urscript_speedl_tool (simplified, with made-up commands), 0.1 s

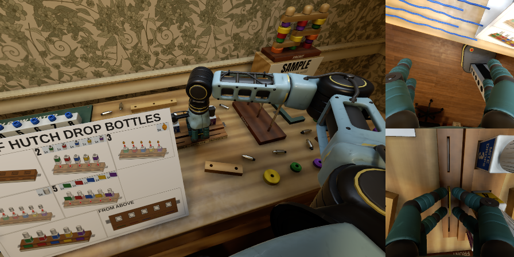R 15 476 405, -2 100 7, -29 -8 95, 6, tips 18 -11 131, 19 11 131, -19 12 131, -19 -12 131. L -487 278 -45, 0 100 0, 86 0 51, 112, tips 19 66 131, 19 -66 131, -19 -66 131, -19 66 131. Base. Head -30 48. Camera 519, 0 74 67, 100 0 0

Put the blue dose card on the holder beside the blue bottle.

right: speedl(in_tool([0.000, 0.000, 0.000, 0.00, 0.00, 0.00]), a=5)
right: rq_move(242)
right: set_thumb([0.000, 0.000, 0.000])
right: set_index([0.000, 0.000, 0.000])
right: set_middle([0.000, 0.000, 0.000])
right: set_ring([0.000, 0.000, 0.000])
left: speedl(in_tool([0.000, 0.000, 0.000, 0.00, 0.00, 0.00]), a=5)
left: rq_move(0)
left: set_thumb([0.000, 0.000, 0.000])
left: set_index([0.000, 0.000, 0.000])
left: set_middle([0.000, 0.000, 0.000])
left: set_ring([0.000, 0.000, 0.000])
set_base([0.000, 0.000, 0.00])
set_head([0.00, 0.00])
